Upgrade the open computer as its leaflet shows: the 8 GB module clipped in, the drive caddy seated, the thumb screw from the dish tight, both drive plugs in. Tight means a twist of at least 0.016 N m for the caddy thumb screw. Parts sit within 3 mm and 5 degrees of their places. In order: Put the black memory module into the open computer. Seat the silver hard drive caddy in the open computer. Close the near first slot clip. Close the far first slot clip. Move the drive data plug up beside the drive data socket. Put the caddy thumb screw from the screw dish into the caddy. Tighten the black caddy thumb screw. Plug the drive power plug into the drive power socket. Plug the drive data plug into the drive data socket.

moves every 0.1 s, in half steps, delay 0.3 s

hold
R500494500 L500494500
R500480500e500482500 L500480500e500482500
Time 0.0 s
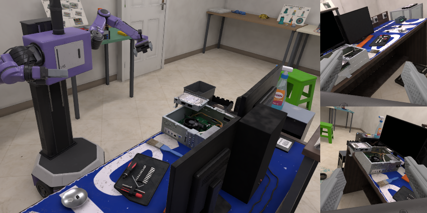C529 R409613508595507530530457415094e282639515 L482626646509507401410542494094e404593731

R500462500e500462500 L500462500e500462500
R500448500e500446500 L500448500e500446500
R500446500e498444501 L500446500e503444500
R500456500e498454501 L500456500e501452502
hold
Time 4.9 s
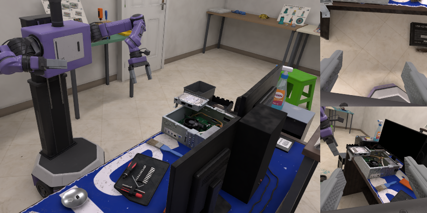C529 R409602508595507530530457415094e282629515 L487647578530588464423500436094e470588681

R532532531425472499500e528454452
R536538535411466498500e538444446
R538544541397456496500e544440441
R541552544387446494500e562432437
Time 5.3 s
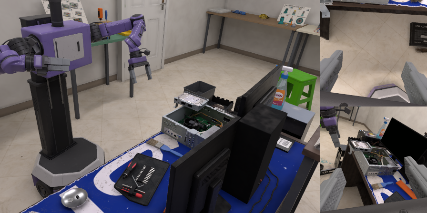C529 R412604511593514534535441427094e284627511 L487647578530588464423500436094e470588681

R541558544377436492500
R542564543369424489500
R541566541365412487500
R540570540364400485500
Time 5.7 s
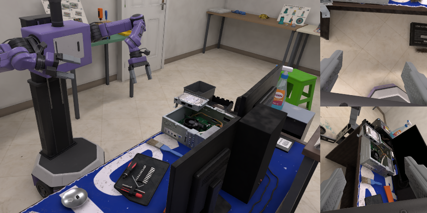C529 R418611517585533541545414477094e291617502 L487647578530588464423500436094e470588681

R537568537364390485500
R533568532366380486500
R533564527369372489500
R534560524374366492500
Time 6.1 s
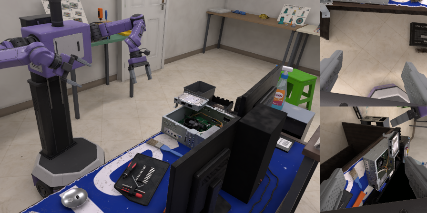C529 R424622523568560542530425558094e305603492 L487647578530588464423500436094e470588681

R535556520381362497500
R536548517388360501500
R534542515395362506500e620430526
R534534515403366510500e614436537
